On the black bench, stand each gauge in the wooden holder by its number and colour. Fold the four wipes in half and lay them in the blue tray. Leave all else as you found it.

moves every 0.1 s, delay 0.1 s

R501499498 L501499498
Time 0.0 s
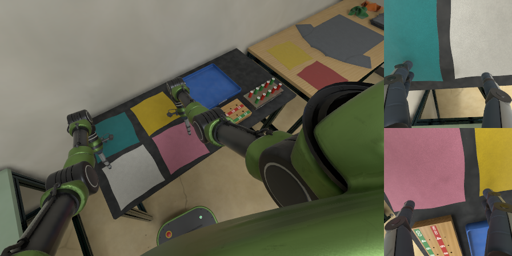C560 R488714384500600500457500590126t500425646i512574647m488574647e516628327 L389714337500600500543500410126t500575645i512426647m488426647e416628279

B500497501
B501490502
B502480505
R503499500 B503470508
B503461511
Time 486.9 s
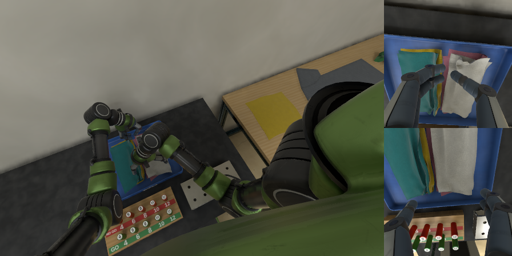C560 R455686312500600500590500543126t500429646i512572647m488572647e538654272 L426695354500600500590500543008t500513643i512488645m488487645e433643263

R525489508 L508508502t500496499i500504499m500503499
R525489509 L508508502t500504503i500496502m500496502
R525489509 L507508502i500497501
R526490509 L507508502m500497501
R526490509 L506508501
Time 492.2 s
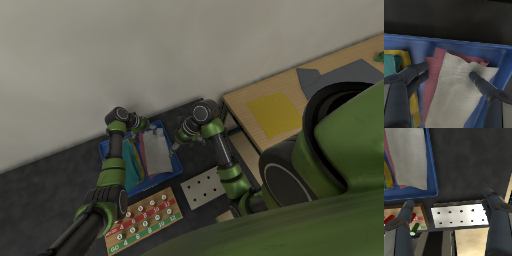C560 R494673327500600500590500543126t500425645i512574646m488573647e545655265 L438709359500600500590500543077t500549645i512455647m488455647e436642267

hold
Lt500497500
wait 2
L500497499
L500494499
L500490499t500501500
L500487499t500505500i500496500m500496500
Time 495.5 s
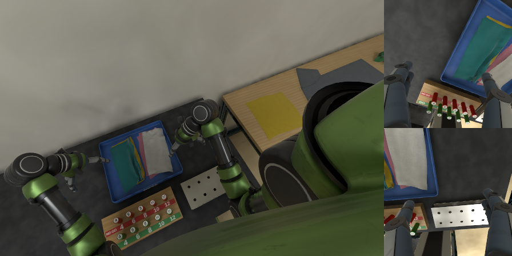C560 R494673328500600500590500543126t500425645i512574646m488573647e545655266 L397673298500600501569499572126t500575645i512426647m488426646e438654227

L482494470500495501500
L490497483499497501500
hold
hold
hold
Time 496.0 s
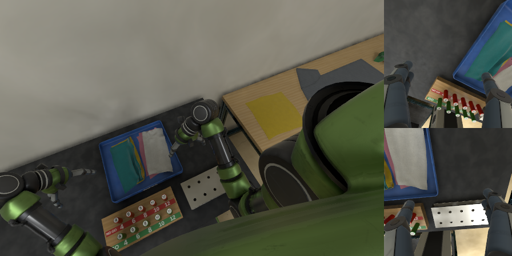C560 R494673328500600500590500543126t500425645i512574646m488573647e545655266 L390671286500600501564499577126t500575645i512426647m488426646e439654225

hold
hold
L507501502501501499500
L515504506501502498500
L527508513502503498500
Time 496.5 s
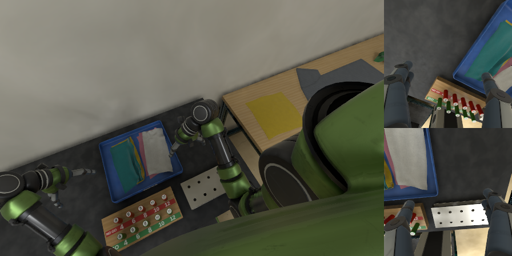C560 R494673328500600500590500543126t500425645i512574646m488573647e545655266 L391672287500600501564499577126t500575645i512426646m488426646e439654225

L536511518503504497500
L541513521504505497500
L543514521504505496500
L543514521504505496500
L543514521504505496500
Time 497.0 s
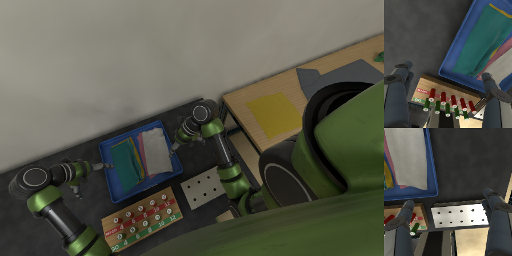C560 R494673328500600500590500543126t500425645i512574646m488573647e545655266 L406677295505600504569494573126t500575645i512426647m488426646e444655221

L543514522504505496500
L543514522504505496500
L543514522504505496500
L543514522504505497500
L543514521504506496500
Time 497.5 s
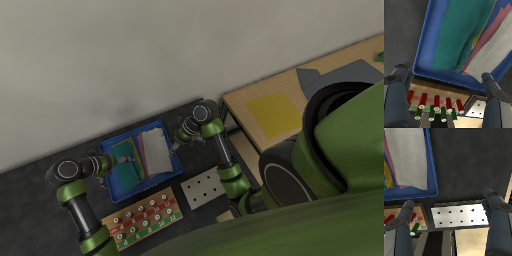C560 R494673328500600500590500543126t500425645i512574646m488573647e545655266 L425683305510599508573487567126t500575645i512426646m488426646e447655217

L542515521504505496500
L540516520504505496500
L537517519504504497500
L529517514
L520516509
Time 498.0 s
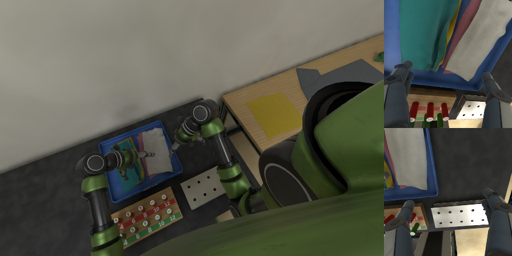C560 R494673328500600500590500543126t500425645i512574646m488573647e545655266 L442690314516598512577480560126t500575645i512426646m488426646e446655216

L514515506501501499500
L511515504
L511516504
L510515504
L509514504
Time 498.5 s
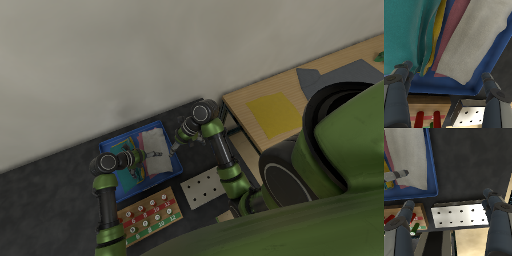C560 R494673328500600500590500543126t500425645i512574646m488573647e545655266 L448697317517598513578479559126t500575645i512426646m488426646e446655216

L508511503
L507509502
L506506502
L506505502
L507504502
